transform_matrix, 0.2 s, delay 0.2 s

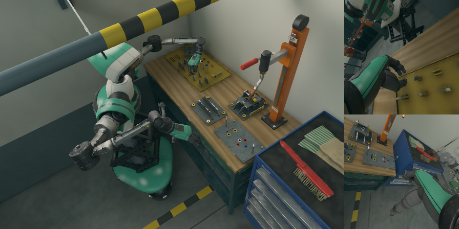R 420 -355 278, 0 0 -100, 100 0 0, 96, tips 15 -12 123, 21 106 124, 4 106 125, -13 107 122, -28 104 102. L 482 352 97, 8 -9 -99, 73 69 0, 16, tips 15 -32 124, 24 -62 125, 6 -63 125, -10 -40 66, -22 -39 60. Base. Camera 503 -985 1217, -12 64 -76, 99 1 -15
right matrix: 0.001 1.000 0.000 0.420 1.000 -0.001 0.000 -0.355 0.000 0.000 -1.000 0.278; gripper: 0.096; thumb: 0.015 -0.012 0.123; index: 0.021 0.106 0.124; middle: 0.004 0.106 0.125; ring: -0.013 0.107 0.122; little: -0.028 0.104 0.102
left matrix: -0.681 0.728 0.082 0.482 0.722 0.686 -0.091 0.352 -0.122 -0.003 -0.992 0.097; gripper: 0.016; thumb: 0.015 -0.032 0.124; index: 0.024 -0.062 0.125; middle: 0.006 -0.063 0.125; ring: -0.010 -0.040 0.066; little: -0.022 -0.039 0.060
base: 0.000 0.000 0.000

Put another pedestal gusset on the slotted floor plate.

right matrix: 0.001 1.000 0.000 0.420 1.000 -0.001 0.001 -0.355 0.001 0.000 -1.000 0.278
left matrix: -0.521 0.852 0.059 0.478 0.847 0.524 -0.091 0.367 -0.108 0.003 -0.994 0.090; thumb: 0.015 -0.031 0.124
